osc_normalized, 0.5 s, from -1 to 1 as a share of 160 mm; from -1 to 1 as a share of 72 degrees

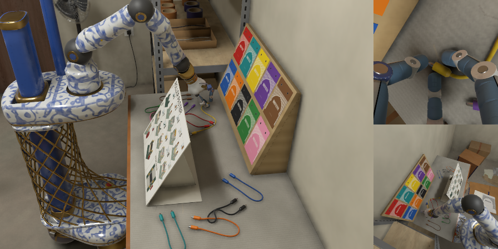R 611 23 20, 49 8 -87, -85 -15 -50, 21, tips 0 -19 146, 19 6 150, -16 7 149. Base. Camera 328 -1496 963, 10 81 -57, 99 -12 -1

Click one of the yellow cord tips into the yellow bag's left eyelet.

[0.000, 0.000, 0.000, 0.000, 0.000, 0.000, 0.65, 0.000, 0.000, 0.000, 0.006, -0.004, -0.011, -0.100, -0.022, 0.020, 0.000, 0.000, 0.000]
